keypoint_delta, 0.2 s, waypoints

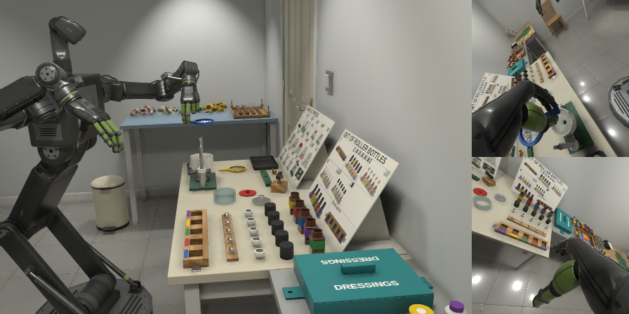R -387 285 1138, -1 100 0, 98 1 -18, 96, tips 15 -12 123, 21 106 124, 4 106 125, -13 107 122, -28 104 102. L -211 328 1709, -2 100 0, -9 0 100, 11, tips 15 -34 124, 24 -60 126, 7 -61 125, -10 -42 56, -22 -41 51. Base. Camera 597, -1 28 96, 100 3 0

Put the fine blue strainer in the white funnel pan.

R500500501501501499501499499t500500500 L484606474504499492502500514t502486496i499507498m499505498r500500500l500500500 B501500500
